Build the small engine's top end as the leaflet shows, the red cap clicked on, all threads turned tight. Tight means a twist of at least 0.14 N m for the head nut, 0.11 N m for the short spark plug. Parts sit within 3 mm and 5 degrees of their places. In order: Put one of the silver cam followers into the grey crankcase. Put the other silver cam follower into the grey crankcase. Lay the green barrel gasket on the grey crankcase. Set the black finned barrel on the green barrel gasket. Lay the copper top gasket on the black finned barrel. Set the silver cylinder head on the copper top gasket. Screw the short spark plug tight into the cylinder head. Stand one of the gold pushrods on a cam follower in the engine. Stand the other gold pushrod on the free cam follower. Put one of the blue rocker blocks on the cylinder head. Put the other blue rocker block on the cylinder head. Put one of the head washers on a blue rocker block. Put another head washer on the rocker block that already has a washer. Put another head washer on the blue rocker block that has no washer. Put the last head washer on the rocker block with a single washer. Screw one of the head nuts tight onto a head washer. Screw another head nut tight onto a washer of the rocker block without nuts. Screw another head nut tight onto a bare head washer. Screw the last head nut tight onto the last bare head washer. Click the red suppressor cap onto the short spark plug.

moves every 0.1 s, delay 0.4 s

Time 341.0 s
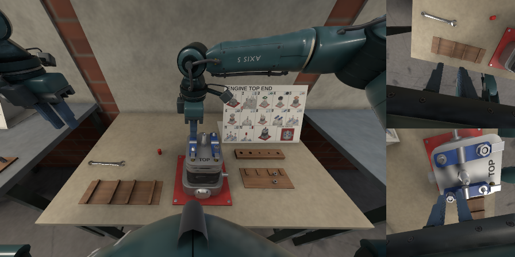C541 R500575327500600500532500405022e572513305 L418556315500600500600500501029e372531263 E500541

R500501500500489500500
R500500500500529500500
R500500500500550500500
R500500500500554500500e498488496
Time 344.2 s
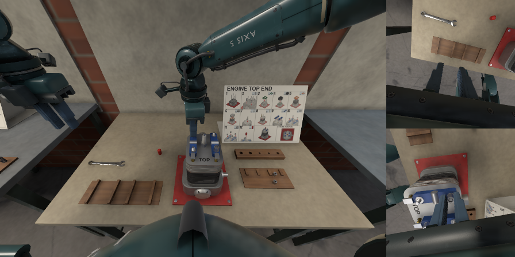C541 R501575327500600500490500600014e560490293 L418556315500600500600500501029e372531263 E500541

R500500500500526500500
R500499500500520500500
hold
R500500500500501500500
hold
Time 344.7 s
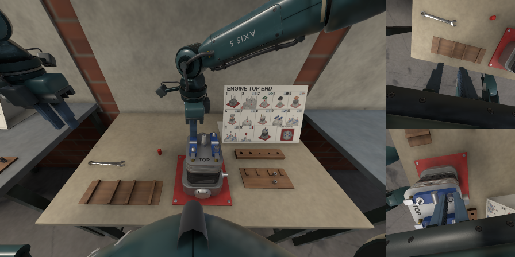C541 R500575327500600500504500600014e559488291 L418556315500600500600500501029e372531263 E500541

hold
R500500500500480500510
R500500500500461500508
R500500500500453500500
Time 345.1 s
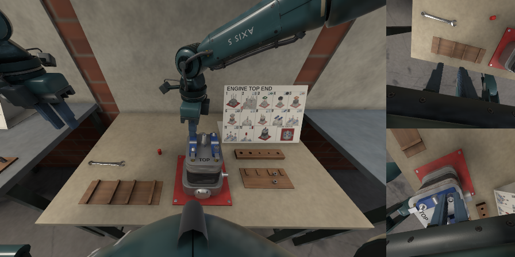C541 R500575327500600500517500599013e558488291 L418556315500600500600500501029e372531263 E500541

R501500500501453500500
R501500500501453499500
R500500500500457499479
R500500500500480500500
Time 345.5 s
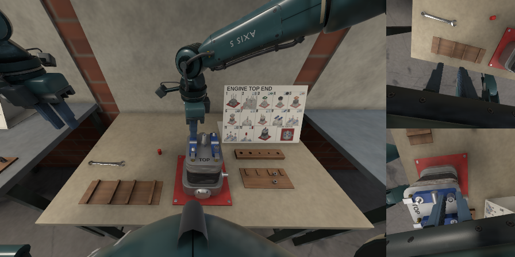C541 R500575327500600500472500596021e562491294 L418556315500600500600500501029e372531263 E500541

R500500501500506500500
R499500501500518500500
R499500500500519500500
R499500500500513501500
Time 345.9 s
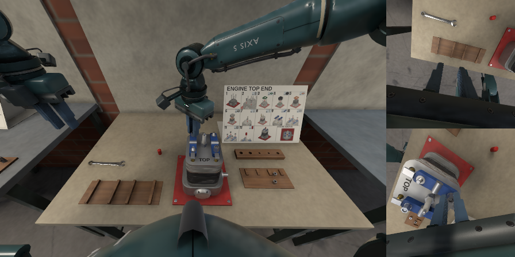C541 R501575327500600500427500568013e565496297 L418556315500600500600500501029e372531263 E500541

hold
hold
R500500501501501500510
hold
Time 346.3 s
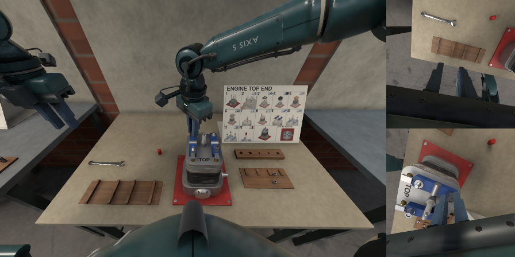C541 R501575327500600500443500582013e564494296 L418556315500600500600500501029e372531263 E500541

R500499500500501500504
R500495499
R500489499500498500500
R502479500500486500500
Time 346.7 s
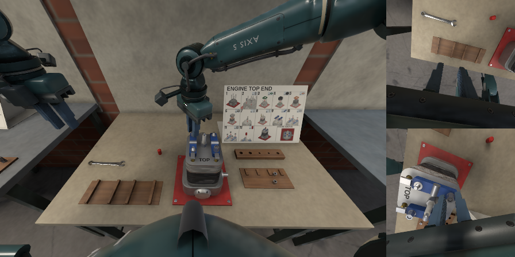C541 R501575327500600501445499583023e564494296 L418556315500600500600500501029e372531263 E500541

R506470499500474499500
R515470497500465499500
R524476495500461500500e528499493
R532487494500459500500
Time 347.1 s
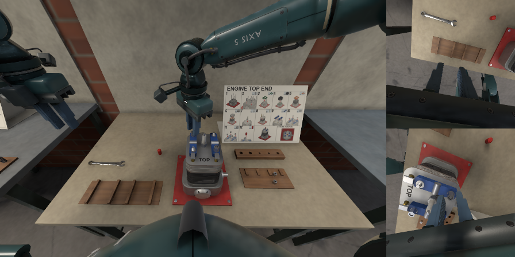C541 R501570327500600500438500579022e565493295 L418556315500600500600500501029e372531263 E500541

R536496494500458499500
R536505494500458499500
R536509493500459499500
R536512493500459499500
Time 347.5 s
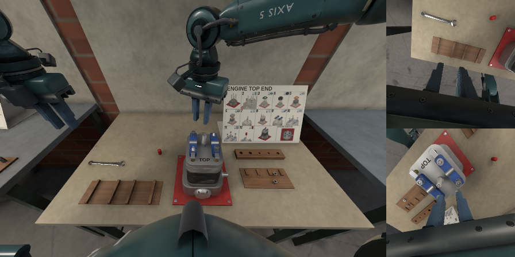C541 R512560325500600501404500527022e577493292 L418556315500600500600500501029e372531263 E500541

R535514494500458499500
R534516494500458499500e532519490
R534516494500458499500e530518488
R534516493500458499500e530520487
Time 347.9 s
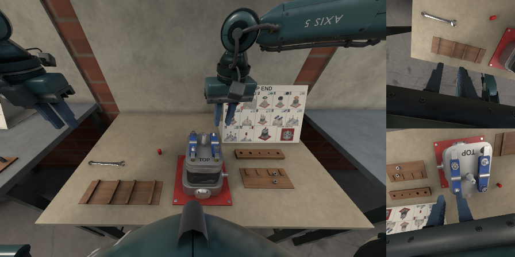C541 R527564322500600501406500467022e593500290 L418556315500600500600500501029e372531263 E500541

R534516493500458499500e529521485
R534516494499458499500e527520483
R534516494499459499500
R534517494500459499500
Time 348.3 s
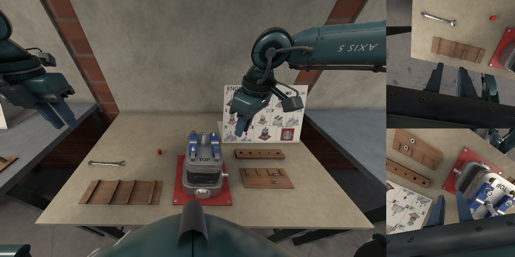C541 R542571319500600501443501418022e607509285 L418556315500600500600500501029e372531263 E500541

R533518494500458499500
R532519494500458499500
R531521494500458499500e518518477
R530523494500458499500e516516477
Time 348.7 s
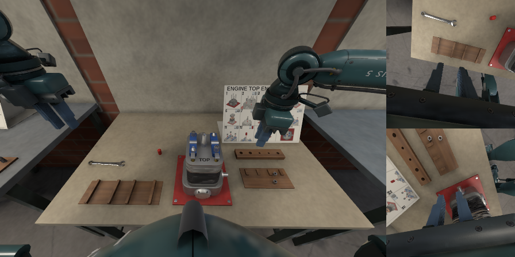C541 R554577317500600501492501400022e618518277 L418556315500600500600500501029e372531263 E500541

R528525495500458499500
R527528495500461499500
R525531495500466499500
R524538496499479499500
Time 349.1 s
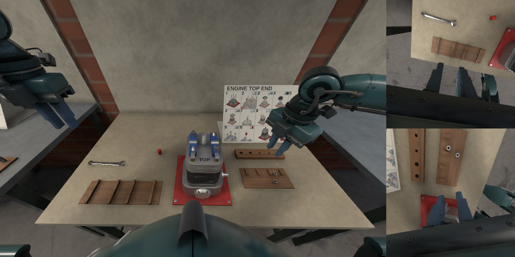C541 R568585314500600501552501414022e627526267 L418556315500600500600500501029e372531263 E500541

R522546496
R517550497500498500500
R511549498
R506540499e497505507
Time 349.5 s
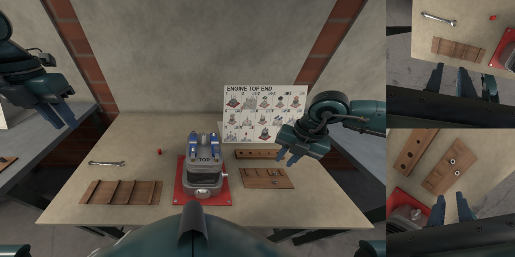C541 R578599312500600500585500447022e631534260 L418556315500600500600500501029e372531263 E500541

R502529500
R501514501
hold
R500500500
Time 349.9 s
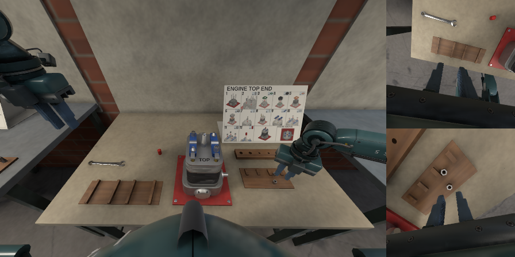C541 R584621311500600500586500449022e631539259 L418556315500600500600500501029e372531263 E500541

hold
R500501500
R498507502
R497514504500499499500
R498515503
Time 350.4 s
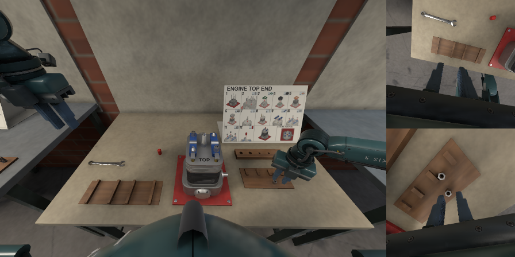C541 R584623311500600500586500449022e631539260 L418556315500600500600500501029e372531263 E500541

R499512500
R500507499
hold
hold
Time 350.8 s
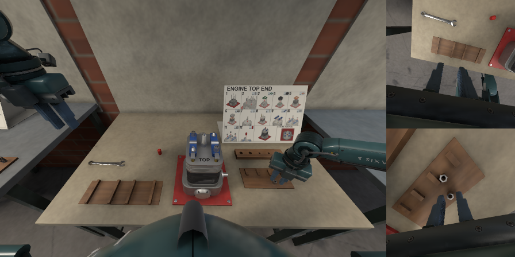C541 R583628312501600500586499449022e630540264 L418556315500600500600500501029e372531263 E500541

R500500500500500500478
hold
hold
hold
hold
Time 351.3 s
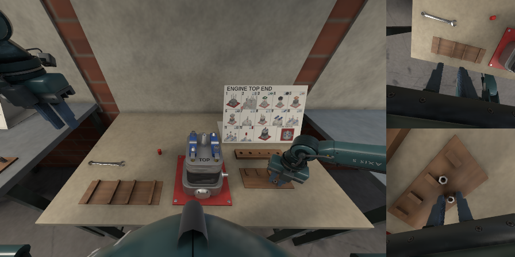C541 R583630312501600500586500449022e630540264 L418556315500600500600500501029e372531263 E500541

hold
R500489500500499500500
R500477500500497500500
R499464500500490500500
R497455500500482500500
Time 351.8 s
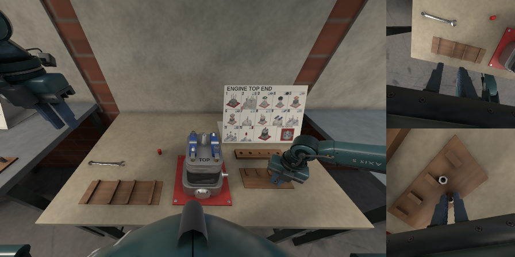C541 R583630312501600500586500449013e630540264 L418556315500600500600500501029e372531263 E500541

R492449500499478500500
R487448500499476500500
R481449500499476500500
R476452500500476500500
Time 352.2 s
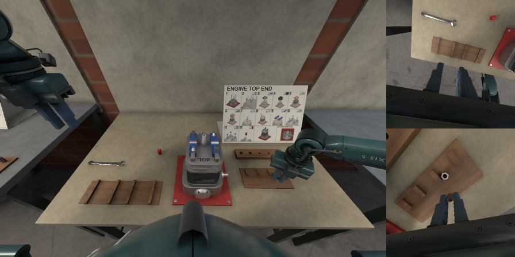C541 R583616312500600501593500462013e631538259 L418556315500600500600500501029e372531263 E500541

R469456500500476500500
R463460500499476500500e486476525
R458465499499476500500
R455469499500476500500
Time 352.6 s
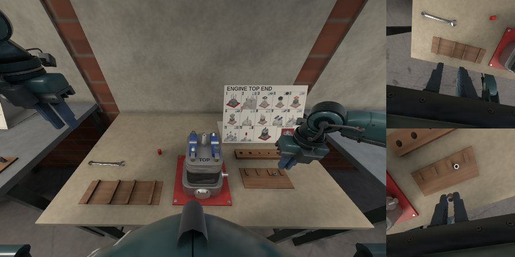C541 R577596312500600500600500493013e630533261 L418556315500600500600500501029e372531263 E500541

R451474499500476501500
R449478500500476501500e469477533
R449480500500476501500
R449480499500476500500
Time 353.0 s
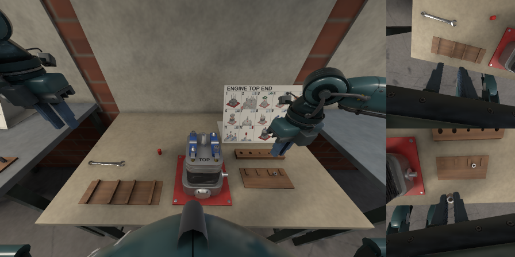C541 R561580312501600500596499528013e623523273 L418556315500600500600500501029e372531263 E500541

R449481499500476500500
R448481499500476501500e457484526
R448483499500476501500e455486523
R448486499500477500500e454489521
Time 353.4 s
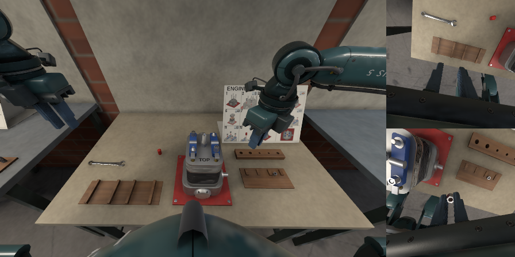C541 R537569311500600500577499564013e608514287 L418556315500600500600500501029e372531263 E500541

R450493499500483500500e454494518
R455500499500490501500e459497514
R470510500500496501500
R485516500
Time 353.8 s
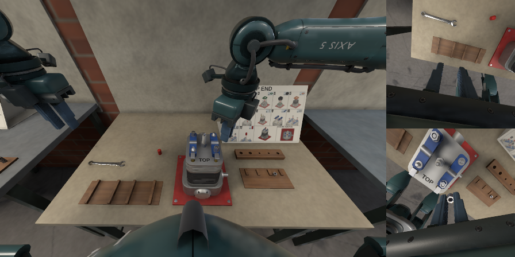C541 R517563311500600500553500585013e588508298 L418556315500600500600500501029e372531263 E500541

R495512500
hold
R500501500
hold
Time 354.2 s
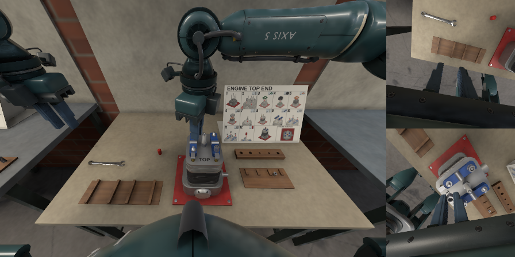C541 R501564311500600500541500591013e576508302 L418556315500600500600500501029e372531263 E500541

hold
hold
R501506501
R501512501
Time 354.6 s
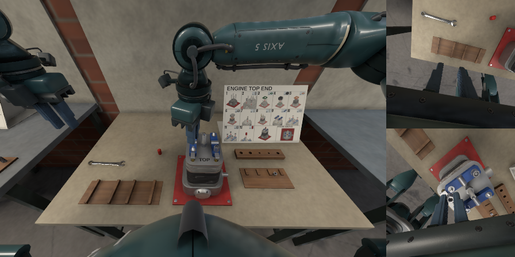C541 R500566310500600500542500591013e575509303 L418556315500600500600500501029e372531263 E500541

R501513501
R500510501
R500508500
R500507500
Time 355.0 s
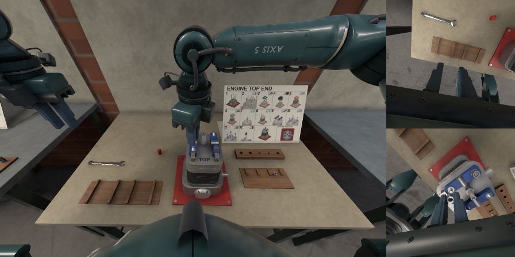C541 R501569311500600500542500591013e576510303 L418556315500600500600500501029e372531263 E500541

R500506500
R500506500
hold
hold
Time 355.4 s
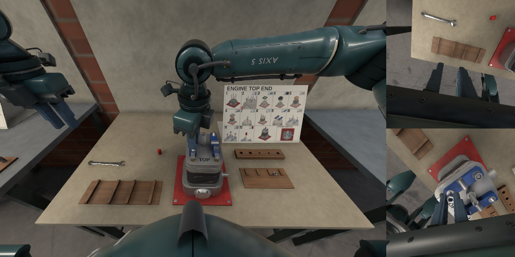C541 R501572311500600500542500591013e576512304 L418556315500600500600500501029e372531263 E500541

hold
R500501501500523500500e498491497
R500501501500547500500
R500501501500558500500
R500501501500559500500e497486494
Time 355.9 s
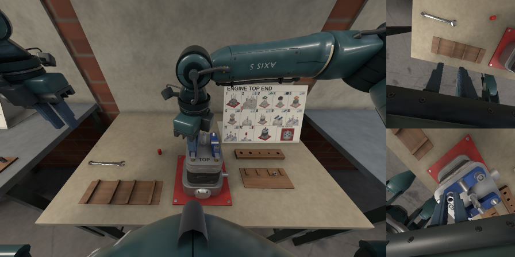C541 R501574311500600500542500591013e576513304 L418556315500600500600500501029e372531263 E500541

R500500501500558500500
R500500501500558500500e495483492
R500500501500558501500
R500500501500559501500e495483491
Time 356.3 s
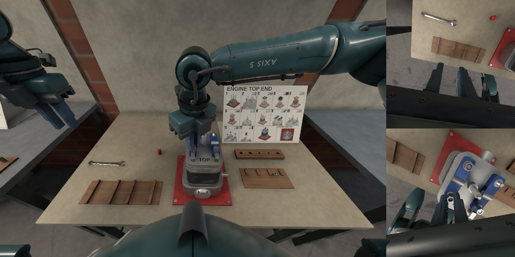C541 R501574311500600500588500547013e575507302 L418556315500600500600500501029e372531263 E500541

R499500501500559501500
R499500501500558500500e492482489
R499500501500558501500
R499500501500558501500
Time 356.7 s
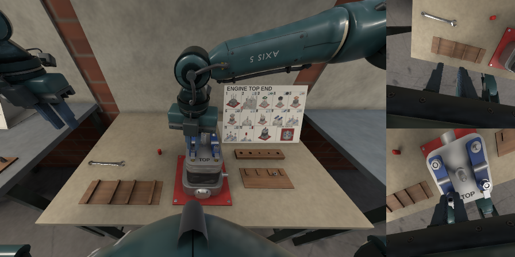C541 R501574311500600500589500454013e573500299 L418556315500600500600500501029e372531263 E500541

R499500501500558501500e489481487
R499500501500558500500
R499500501500558500500
R499500501500558501500e485481483
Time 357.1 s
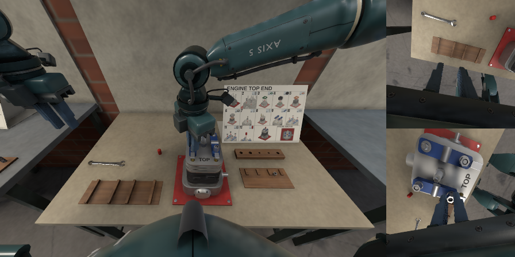C541 R501574311500600500523500403013e570493295 L418555315500600500600500501029e372531263 E500541

R499500501501558501500
R499500501501558500500
R499500501500558500500
R499500501500558501500
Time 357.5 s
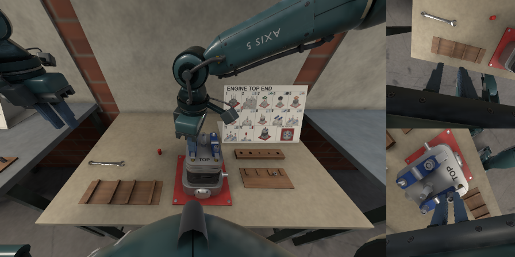C541 R501574311500600499450500413013e564485288 L418556315500600500600500501029e372531263 E500541

R499500501500559501500e489491489
R499500501500559501500e497497497
R499500501500558501500e499499499
R499500501500558501500e500500500
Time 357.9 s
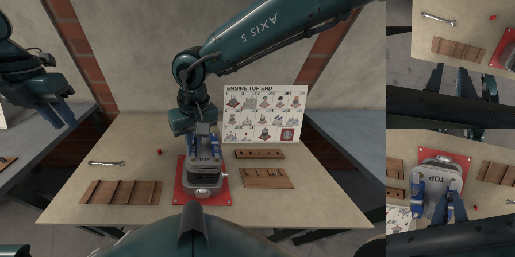C541 R501574311500600500402500481013e557479281 L418555315500600500600500501029e372531263 E500541

R499500500500558501500e500500499
R499500500500554501500e497498497
R499500500500535500500
hold
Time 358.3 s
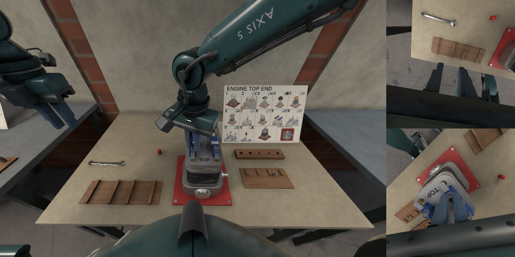C541 R501574311500600500429500570013e555478280 L418556315500600500600500501029e372531263 E500541

hold
hold
R499500500500476500510
R499500500500451500509
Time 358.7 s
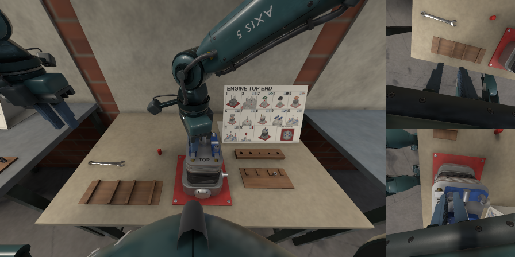C541 R501574311501600500473500596013e554477278 L418556315500600500600500501029e372531263 E500541

R500500501500441500500
R501500501500441500500
R500500500501441500500
R500500500501441499500
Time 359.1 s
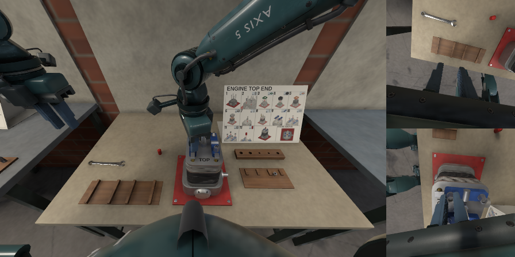C541 R501574311500600500443500582022e558480282 L418556315500600500600500501029e372531263 E500541

R500501500500441499500
R500501500500441499500
R500500500500441500500
R500500500500441500500e510516511
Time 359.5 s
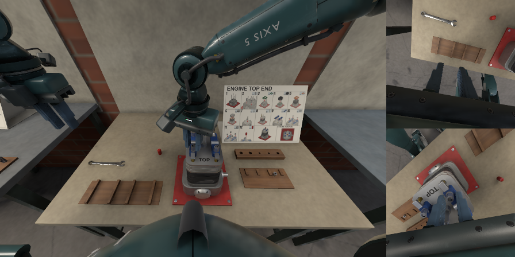C541 R501574311500600500400500508022e566487290 L418556315500600500600500501029e372531263 E500541

R501500500500442499500
R500500500501441499500
R500501500500441500500
R500501500500441500500
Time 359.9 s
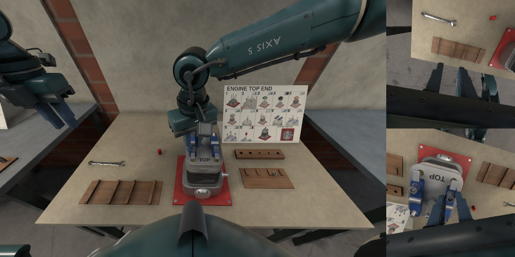C541 R501574311500600500422500437022e571496296 L418556315500600500600500501029e372531263 E500541

R500500500500441499500e504514507
R500500500500441499500
R500500500500441500500
R500500500500441500500e504514506
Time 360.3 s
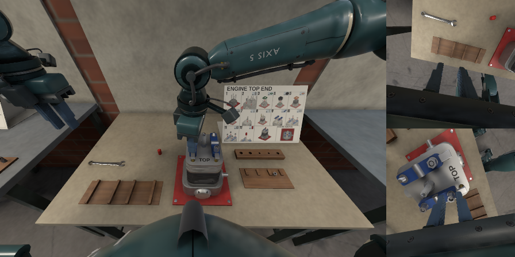C541 R501575311500600500498500400022e574504300 L418556315500600500600500501029e372531263 E500541

R500500499500441499500
R500500500501441499500
R500501500500441500500e502512504
R500501500500441500500
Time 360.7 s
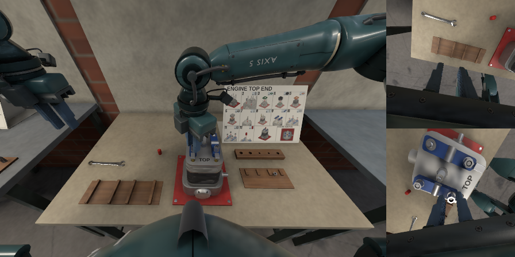C541 R501574311500600500575500434022e575510303 L418556315500600500600500501029e372531263 E500541

R500500500500441499500
R500500500500449499479
R500500500500489500500
R500500500500532500500e500491497
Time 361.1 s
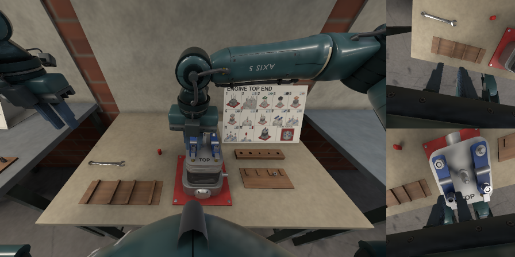C541 R501574311500600500599500515022e576515305 L418556315500600500600500501029e372531263 E500541

R501500500500555500500
R501500500500560500500
R500500500500559501500e499486495
R500500500500559501500
